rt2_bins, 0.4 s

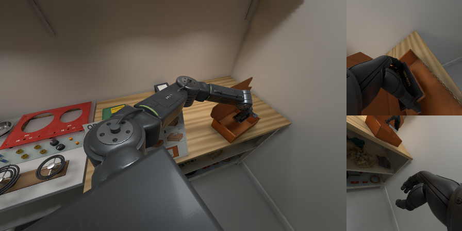R 416 -236 916, 19 8 -98, 90 40 20, 26, tips 13 20 104, 17 59 105, 4 58 105, -10 59 102, -23 61 92. L 700 198 965, 1 0 -100, -100 4 -1, 81, tips 13 18 100, 17 -93 102, 3 -92 103, -11 -91 102, -24 -86 86. Base. Head 55 48. Camera 101 63 1489, 38 55 -74, 82 -57 0

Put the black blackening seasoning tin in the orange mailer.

0 127 128 128 128 128 128 173 128 128 128 128 128 128 128 128 128 128 128 128 128 128 128 128 129 120 128 128 127 0 129 129 128 128 128 128 128 128 128 128 128 128 128 128 128 128 128 128 128 128
